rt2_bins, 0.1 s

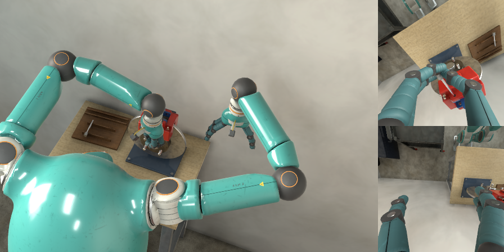R 359 -366 351, 0 0 -100, 0 100 0, 126, tips 0 -75 146, 12 74 147, -12 74 147. L 341 -108 265, 19 4 -98, 59 79 14, 0, tips 0 7 144, 12 2 142, -12 -13 147. Base. Camera -690 -316 1612, 64 5 -76, 21 -97 11

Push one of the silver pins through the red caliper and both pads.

0 128 128 128 128 128 128 0 128 128 128 128 128 128 128 128 128 129 128 127 128 128 128 255 128 128 128 128 128 128 128 128 128 128 128 128
